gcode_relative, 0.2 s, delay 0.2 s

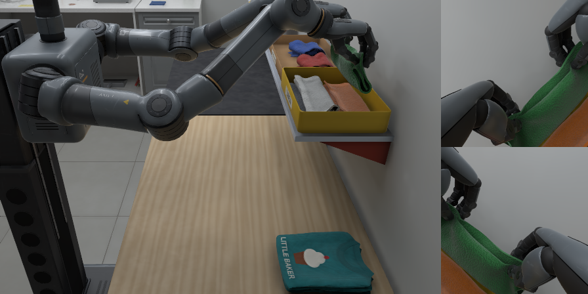R 818 -141 471, 45 7 -89, 88 14 45, 0, tips 19 45 120, 25 61 125, 6 59 125, -13 53 121. L 821 20 466, 43 -8 -90, -88 18 -44, 2, tips 18 -43 121, 25 -62 126, 6 -61 126, -13 -51 121. Base. Camera 477 -1061 782, 1 86 -51, 100 -1 0

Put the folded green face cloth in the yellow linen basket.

T1 G91 G1 X11.4 Y0.5 Z-17.0 A0.2 B-0.9 C0.0 S0.0
T2 G91 G1 X11.3 Y-0.9 Z-17.2 A-0.3 B-1.0 C0.0 S0.0
